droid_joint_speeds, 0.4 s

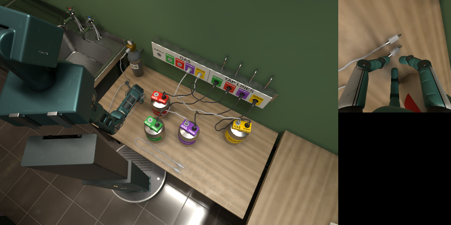R joints 27 -1 84 34 -79 54, 416 -112 62, 33 -23 -91, -11 -97 20, 26, tips 0 -21 153, 18 11 152, -18 11 153. Torso joints 822. Base. Camera -261 -323 1293, 41 1 -91, -3 -100 -2

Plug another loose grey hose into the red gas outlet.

[-0.01, 0.08, -0.19, 0.01, 0.08, -0.08, 0.82, 0.000, 0.000, 0.000, 0.000, 0.000, 0.000, 0.000, 0.000, 0.000, 0.000, 0.000, 0.000, 0.000]
